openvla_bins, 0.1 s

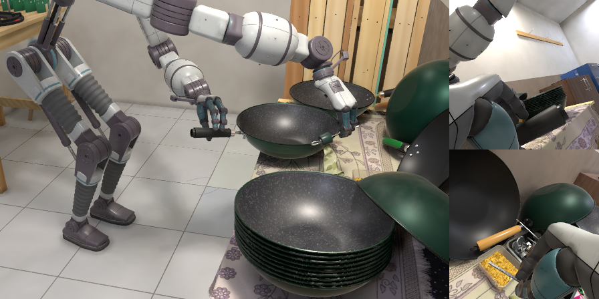R 370 -62 1490, 18 83 52, 30 46 -84, 0, tips 21 48 153, 29 67 154, 5 68 155. L -39 -64 1612, 16 91 -39, -41 42 81, 53, tips 21 -21 153, 30 -94 155, 6 -95 154. Base. Camera 1347, 2 -89 -46

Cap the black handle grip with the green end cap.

128 128 128 128 128 128 0 128 128 128 128 128 128 128 128 128 128 128 128 128 128 128 113 128 128 128 128 128 128 128 128 128 128 128 128
